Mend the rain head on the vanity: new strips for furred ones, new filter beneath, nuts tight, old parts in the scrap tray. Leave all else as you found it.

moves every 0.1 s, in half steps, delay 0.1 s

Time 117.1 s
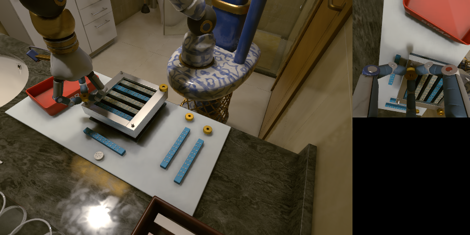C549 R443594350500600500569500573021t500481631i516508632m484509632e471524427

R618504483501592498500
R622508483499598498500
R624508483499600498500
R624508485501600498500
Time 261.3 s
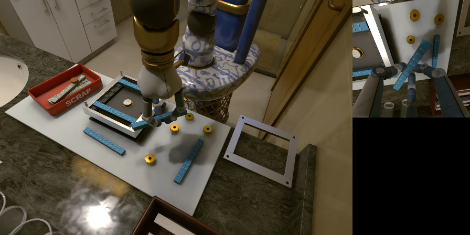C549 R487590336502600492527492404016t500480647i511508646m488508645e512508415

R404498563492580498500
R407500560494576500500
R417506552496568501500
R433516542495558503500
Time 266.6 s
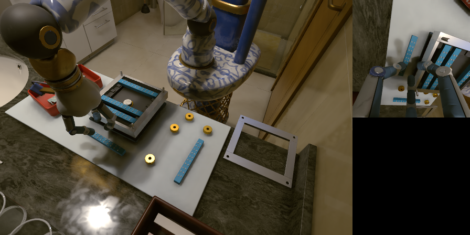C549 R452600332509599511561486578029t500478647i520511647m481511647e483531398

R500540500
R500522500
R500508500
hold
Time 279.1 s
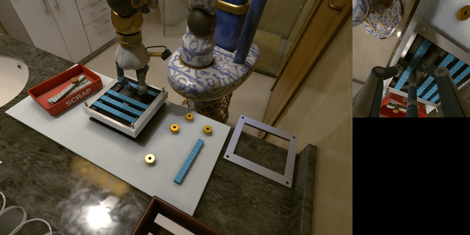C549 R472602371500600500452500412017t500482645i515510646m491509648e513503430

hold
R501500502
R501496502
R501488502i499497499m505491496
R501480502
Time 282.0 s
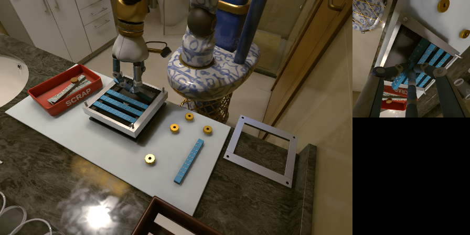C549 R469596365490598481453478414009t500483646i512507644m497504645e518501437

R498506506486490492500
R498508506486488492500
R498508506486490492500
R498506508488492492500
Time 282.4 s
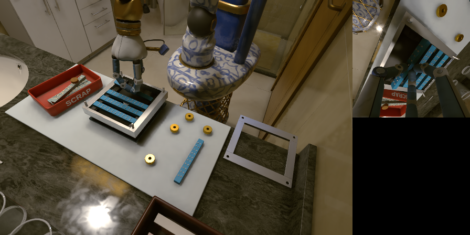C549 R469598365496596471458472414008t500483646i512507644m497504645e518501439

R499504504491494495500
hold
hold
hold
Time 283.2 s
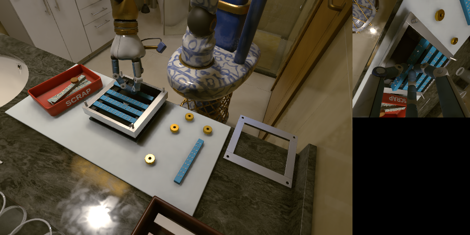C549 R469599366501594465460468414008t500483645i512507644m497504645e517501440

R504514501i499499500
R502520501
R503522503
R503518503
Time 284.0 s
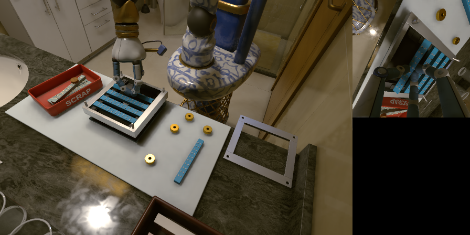C549 R469601366501593464458468415010t500488643i512512645m497510646e517501439

R503494503
R503488503
R503484503m503492498
hold
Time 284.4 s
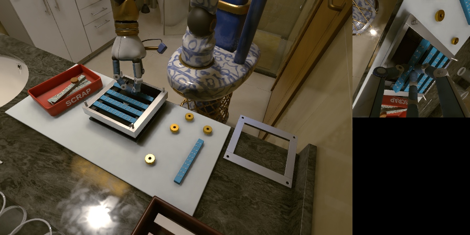C549 R469599367502594465458469415009t500485645i512509645m497507646e517501440

Rt500501500
R500498500t500502500
Rm503496498
R500498500502500499500t500503499
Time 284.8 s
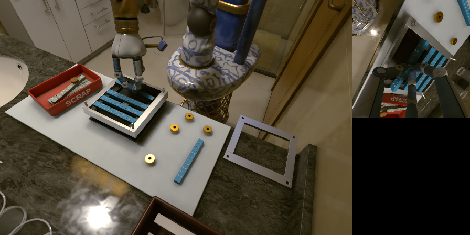C549 R470598367502594465459469414007t500484646i512507644m497504646e518501441

R499500498507498496500i498499500
R495500494513498491500m504495497
R496502493516496490500
R496502493516496490500
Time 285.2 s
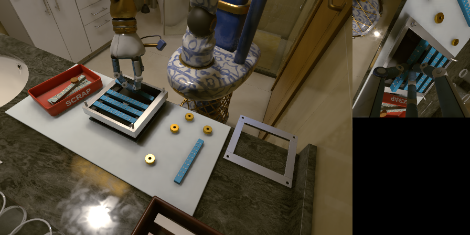C549 R469598367505595470459475412007t500484646i511506645m497504646e516501438

R497502495516496490500
R497502495516496488500
R497502495516496490500
R497502495516498490500
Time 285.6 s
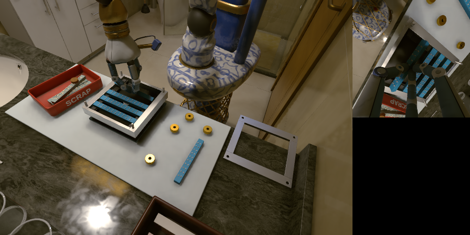C549 R469598366514597482460489409006t500484646i511506645m497504646e511503431

R497502495517500491500
R495504494517500491500
R497504495516500490500
R497504497516500490500
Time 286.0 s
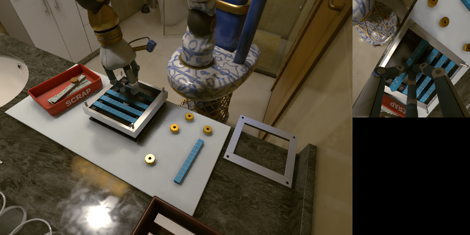C549 R468599365521598494460503408006t500484646i511506645m497504646e506506424

R497504495516500490500
R497504495517500491500
R497504495517500491500e482522461
R497506497516500490500
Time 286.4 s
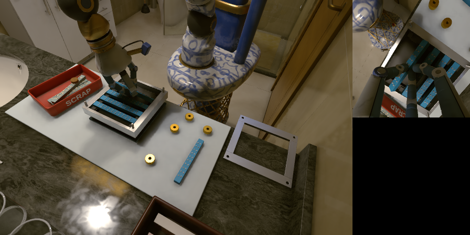C549 R468599364529596507461519410006t500484646i511506645m497504646e500511415

R499504498
R500502500503500497500
hold
hold
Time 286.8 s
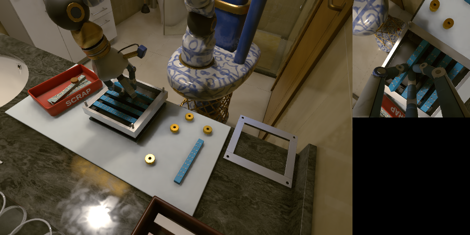C549 R468600364532594513462525411006t500484645i511506645m497504646e499513412

R500500500
R500498500500498500500
R500498500500496500500
R499500498500496500500
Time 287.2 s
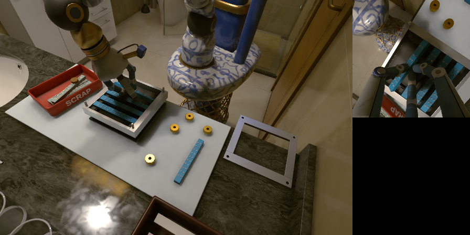C549 R468599364532594513463525411006t500484645i511506645m497504646e499513412

R499500496500494500500
R499500496500492500500
R499500498501494498500
R498502499501498496500
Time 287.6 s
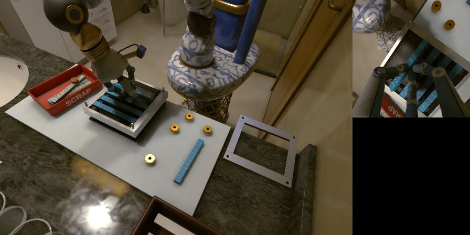C549 R468600363532594515467526409006t500484645i511506645m497504646e498514411

R498506499504500495500
R500506500506500493500
hold
hold
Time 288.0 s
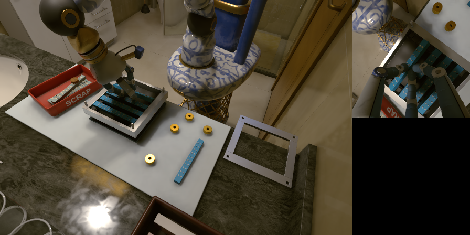C549 R467600363535592517468529410006t500484646i511506645m497504646e496515410

Rm503497498
R501502502t500501500i499500500m501499500
Rt500499500i501500500m499500500
R501502504t500498500i501501500m499500500
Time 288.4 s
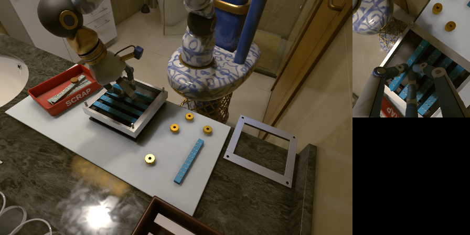C549 R467600363536592518469529410006t500484646i511506645m497504646e496515409

Rt500497500i502501500m498501500
R503500503t500497500i502502500m496501500
R503498503t500494500i505503500m491503500
R501496502t500494501i507504501m482507501
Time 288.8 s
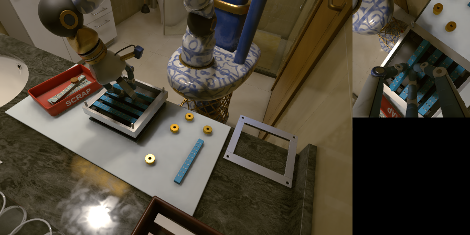C549 R468600364536592518469530410012t500480646i514507645m497506645e497515410

R499492502t500496501i505503501m478509501
R500490500t500500501i503502501m479509501
R500490500496502505500t500501500m483508501
R500490500492504512500i501501501m488507502
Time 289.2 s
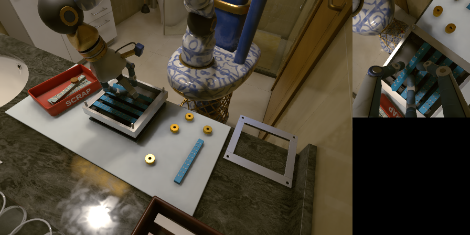C549 R468598364535592518468529410031t500476647i519511646m478510644e498514411

R502492501490506520500
R504494501488508526500m496506502
R503496503487510529500m499505502
R503496503487508529500m501504502
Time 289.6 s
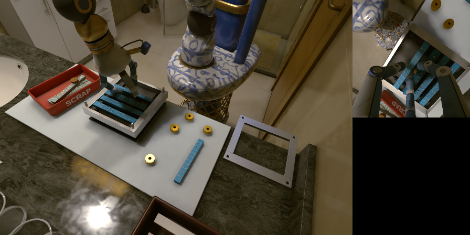C549 R468597364521597509460517410036t500477646i520511647m471515646e505508419

R506496502489508530500m505499501
R506496502489508528500m508496500
R504496501493506517500m507495499
R502498501
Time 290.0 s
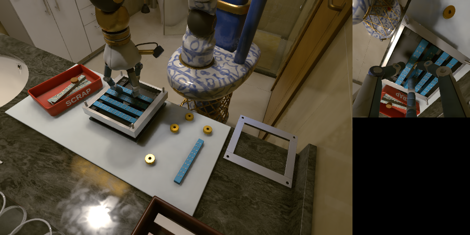C549 R468597364503600501454502411034t500477646i520512647m475515647e511504425

hold
Rm501499500
R498500499505500497500t500502500i497498500m502499500
R494498492534500483500t500504500i495497500m504498500
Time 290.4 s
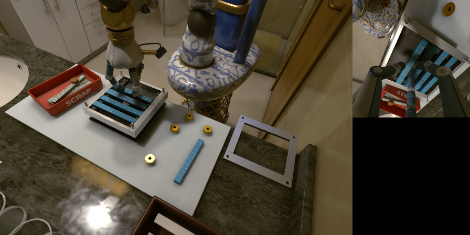C549 R469596364500600500453500412031t500477646i520512647m479512646e512504426

R492496485562500469500t500504500i495497500m504498500
R494500486549498475500t500504500i495497500m504498500
R499500498520500489500t500504500i495497500m504498500
Rt500504500i495497499m504497500
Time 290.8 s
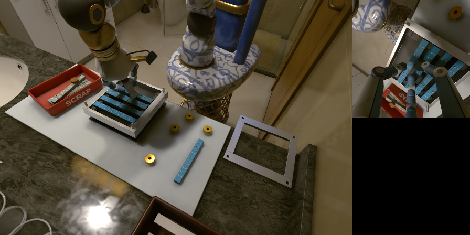C549 R468596363516594530456534417020t500482646i514508647m484510647e503514408

Rt500504500i495497499m504497500
Rt500504500i495497500m504497500
Rt500504500i496498500m504498500
Rt500505500i496498500m505498500
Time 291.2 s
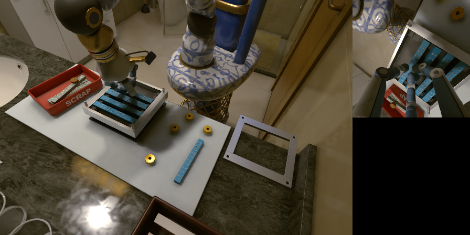C549 R468595363516594530455534417008t500487646i509505647m488507647e503514408

Rt500505500i495498500m505498500
Rt500505500m505497500
Rt500505500m505497500
Rt500503498i495497497m504497497
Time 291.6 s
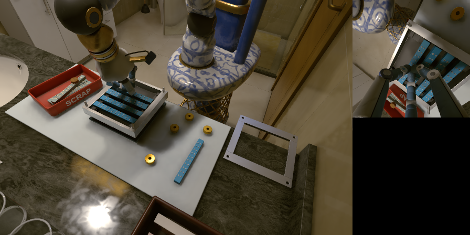C549 R468595363516594530455534417000t500492647i506504648m492505648e503514408

Rt500505497i493495496m507496496
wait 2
R499502498t500505498
R499504498
R500508500
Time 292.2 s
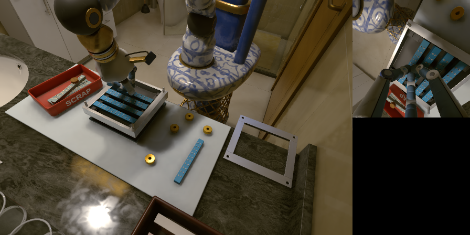C549 R468596363516594530455534417000t500492647i506503648m493504647e503514408

R502512501500498500500
R500514500i494497496
R500512500
R498508499t500504498m506497497
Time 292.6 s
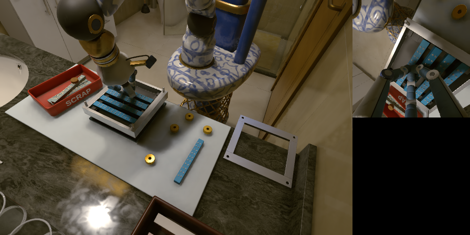C549 R468598363516594530456534417000t500492647i506504648m493504647e503514407

R499504498
R497502497i494497497
R497502495m505497497
hold
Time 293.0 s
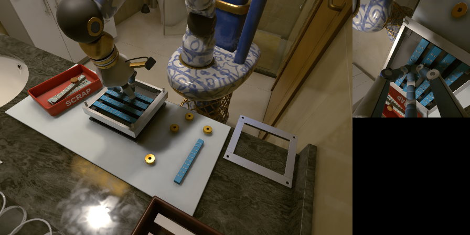C549 R467599362516594530456534417000t500492647i506503647m493503647e502515407

R499500498
R499494498i494497497
R498488499
R500490500
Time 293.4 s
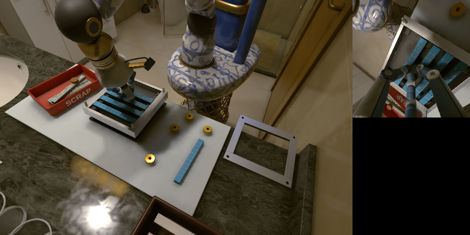C549 R467598362516594530456534417000t500492647i506504647m493504647e502515406

hold
hold
hold
R497492495466500517500t500502498i496499497m503498497
R493486488438500533500t500495499i503503499m497502499
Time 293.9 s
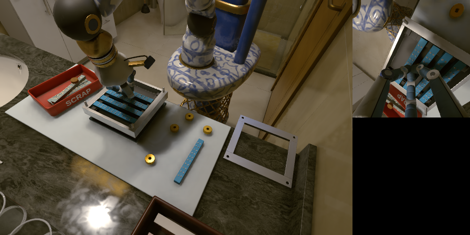C549 R467597362516594530456534417000t500492647i506504647m493504647e502515406

R497482495450500527500t500487500i511507500m490506500
Rt500486500i513508500m488507500
hold
Rm495503500
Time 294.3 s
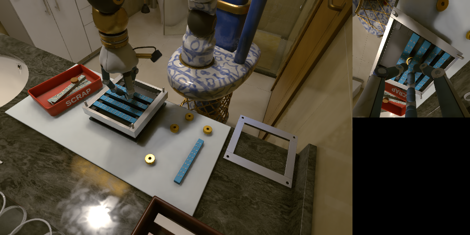C549 R466596359500600501453501412023t500479646i516510647m484509646e510506421

R502498499498498499500t500498500i503502500m497502500
R514494488500484500500i502501500
R529488473500468500500i501500500
R553492449500450500500
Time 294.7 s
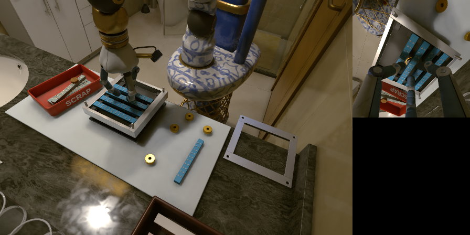C549 R467595358500600500457500410031t500477646i520512647m480511646e510506421

R571500432500434500500t500501500i500499500
R584504421499426502500m501500500
R587506420498424499500
R587514420498422499500
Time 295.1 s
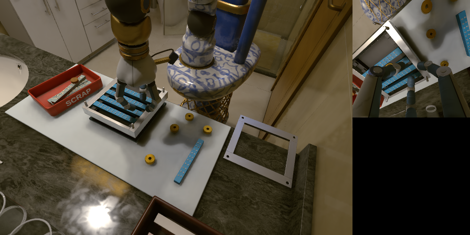C549 R481595345499600500501500400031t500477646i520512647m480512646e511508416

R583526420498422499500
R579532424498426499500
R573534430498430499500
R567532439498440499500
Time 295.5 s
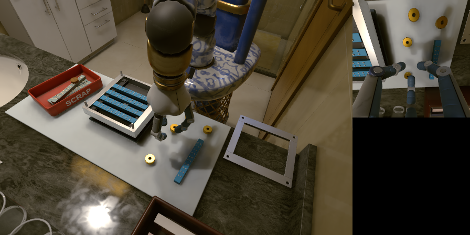C549 R500600326500600500560500420030t500477646i520512647m480512646e512515402

R555526450498450499500
R538524465498460499500
R521522479498472499500
R509514490498486501500
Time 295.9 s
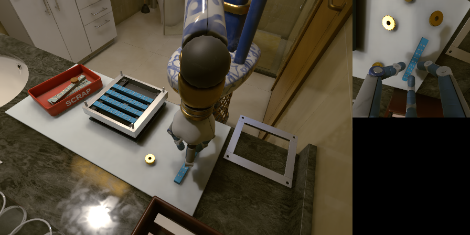C549 R511606317500600500584500445030t500477646i520512647m480512646e513521395

hold
R499500502500500500500
hold
hold
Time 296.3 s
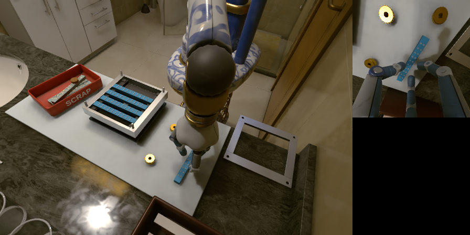C549 R511607316500600499586500449030t500477646i520512647m480512646e513521394

R503500505
R504504507502500501500
R502514507
R501522502e506504495
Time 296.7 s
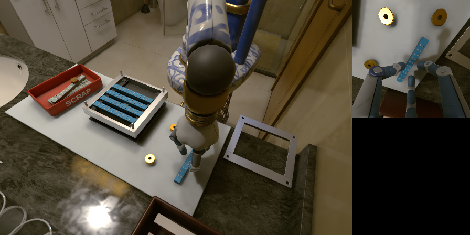C549 R512608317500600500586500449030t500477646i520512647m480512646e513521394

R500524500e504504493
R500522500e502504494
R498514501
R500506500
